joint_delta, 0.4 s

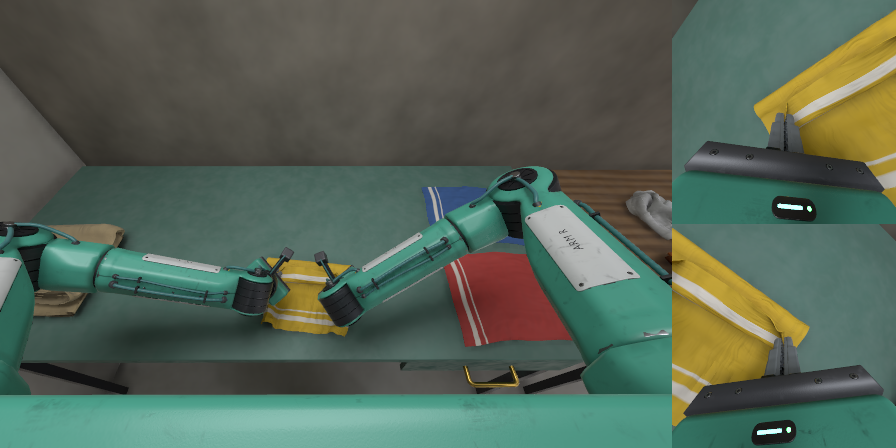R joints 77 13 -124 113 23 -82 82, 486 -13 839, 65 -1 -76, 49 -76 42, 3. L joints 68 42 -114 120 10 -71 55, 508 166 836, 64 -2 -76, -59 -65 -48, 2. Torso joints 717. Base. Head 0 50. Camera 129 1 1504, 64 0 -77, 0 -100 0

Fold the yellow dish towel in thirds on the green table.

R482491486492464485518499 L478498494494454494519499 B500500500 E500500
